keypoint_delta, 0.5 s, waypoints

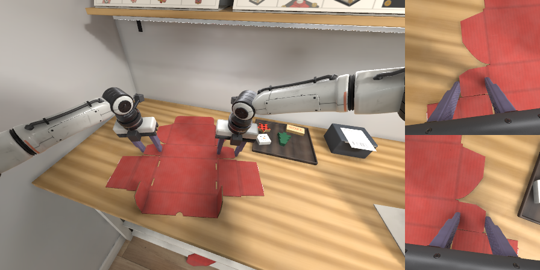R 100 475 429, -6 97 24, 99 8 -8, 58. L -207 474 446, 9 97 23, 100 -8 -2, 58. Base. Head 0 42. Camera 492, 0 67 74, 100 0 0

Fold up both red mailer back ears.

R514475509464486481451510484 L487475511533485476547509478 B500500500 E501500
